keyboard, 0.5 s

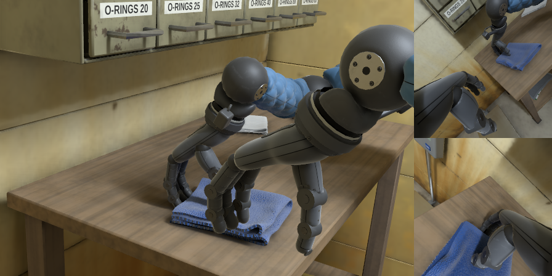R 5 369 801, 19 98 -9, -88 21 41, 53, tips 17 12 123, 27 81 125, 6 82 125, -16 82 121. L 83 263 511, 0 100 0, 77 0 -64, 70, tips 17 -3 123, 27 -90 125, 6 -90 125, -16 -90 121. Camera 1222, 2 31 95, 100 -5 0

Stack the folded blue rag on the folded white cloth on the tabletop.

R> d3 f3 s1 x13 thumb 1 12 -1 index -1 -6 -1 middle 0 -4 -1 ring 1 -6 0
